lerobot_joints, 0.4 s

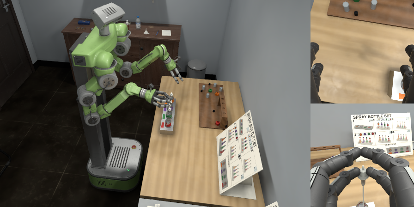R joints -27 -52 42 137 -30 -66 144, 449 -182 251, 97 -19 -12, -19 -98 1, 0, tips 18 -8 146, 18 5 146, -18 13 147, -18 -11 147. L joints 0 -48 96 85 36 -120 137, 497 219 184, 58 9 -81, 15 -99 0, 126, tips 18 74 147, 18 -74 147, -18 -74 147, -18 74 147. Torso joints 669. Base. Camera 503 -1387 1254, -8 76 -65, 99 13 2
{"right_j1.pos": -27.3, "right_j2.pos": -52.2, "right_j3.pos": 41.9, "right_j4.pos": 136.8, "right_j5.pos": -29.6, "right_j6.pos": -66.3, "right_j7.pos": 144.3, "right_grip.pos": 0, "right_thumb_x.pos": 18.4, "right_thumb_y.pos": -8.0, "right_thumb_z.pos": 146.1, "right_index_x.pos": 18.4, "right_index_y.pos": 5.0, "right_index_z.pos": 146.0, "right_middle_x.pos": -18.4, "right_middle_y.pos": 13.2, "right_middle_z.pos": 147.1, "right_ring_x.pos": -18.4, "right_ring_y.pos": -11.0, "right_ring_z.pos": 147.2, "left_j1.pos": -0.2, "left_j2.pos": -48.3, "left_j3.pos": 96.2, "left_j4.pos": 85.0, "left_j5.pos": 35.6, "left_j6.pos": -120.2, "left_j7.pos": 137.4, "left_grip.pos": 100, "left_thumb_x.pos": 18.4, "left_thumb_y.pos": 74.0, "left_thumb_z.pos": 146.6, "left_index_x.pos": 18.4, "left_index_y.pos": -74.0, "left_index_z.pos": 146.6, "left_middle_x.pos": -18.4, "left_middle_y.pos": -74.0, "left_middle_z.pos": 146.6, "left_ring_x.pos": -18.4, "left_ring_y.pos": 74.0, "left_ring_z.pos": 146.6, "t1.pos": 668.9, "forward.pos": 0.0, "left.pos": 0.0, "turn_left.pos": 0.0}

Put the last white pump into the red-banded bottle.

{"right_j1.pos": -27.1, "right_j2.pos": -51.3, "right_j3.pos": 39.6, "right_j4.pos": 135.3, "right_j5.pos": -31.8, "right_j6.pos": -63.8, "right_j7.pos": 146.0, "right_grip.pos": 0, "right_thumb_x.pos": 18.4, "right_thumb_y.pos": -5.0, "right_thumb_z.pos": 144.8, "right_index_x.pos": 18.4, "right_index_y.pos": 1.2, "right_index_z.pos": 144.4, "right_middle_x.pos": -18.4, "right_middle_y.pos": 6.1, "right_middle_z.pos": 144.6, "right_ring_x.pos": -18.4, "right_ring_y.pos": -3.8, "right_ring_z.pos": 144.4, "left_j1.pos": -0.3, "left_j2.pos": -48.3, "left_j3.pos": 96.2, "left_j4.pos": 85.0, "left_j5.pos": 35.6, "left_j6.pos": -120.2, "left_j7.pos": 137.4, "left_grip.pos": 100, "left_thumb_x.pos": 18.4, "left_thumb_y.pos": 74.0, "left_thumb_z.pos": 146.6, "left_index_x.pos": 18.4, "left_index_y.pos": -74.1, "left_index_z.pos": 146.5, "left_middle_x.pos": -18.4, "left_middle_y.pos": -74.1, "left_middle_z.pos": 146.5, "left_ring_x.pos": -18.4, "left_ring_y.pos": 74.1, "left_ring_z.pos": 146.5, "t1.pos": 668.8, "forward.pos": 0.0, "left.pos": 0.0, "turn_left.pos": 0.0}
